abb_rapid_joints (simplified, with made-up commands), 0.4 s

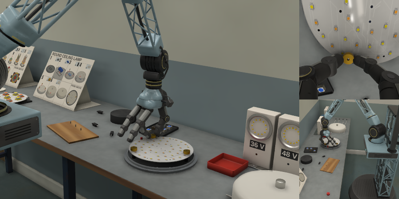R joints 46 40 33 115 -37 35 -151, 614 -197 60, 0 0 -100, -96 28 0, 18, tips 0 -23 176, 30 120 160, 0 18 177, -30 122 159. Torso joints 448. Camera -480 -1001 570, 77 58 -27, 61 -80 2
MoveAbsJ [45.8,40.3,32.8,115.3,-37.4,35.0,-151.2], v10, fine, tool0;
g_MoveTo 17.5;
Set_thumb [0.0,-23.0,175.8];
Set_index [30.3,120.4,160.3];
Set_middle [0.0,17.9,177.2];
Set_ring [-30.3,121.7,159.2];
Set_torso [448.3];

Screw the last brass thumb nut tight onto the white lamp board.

MoveAbsJ [36.7,37.4,21.4,115.3,-25.1,31.3,-113.8], v150, fine, tool0;
g_MoveTo 1.9;
Set_thumb [0.0,-11.0,171.8];
Set_index [30.3,107.5,169.0];
Set_middle [0.0,3.4,171.5];
Set_ring [-30.3,108.4,168.1];
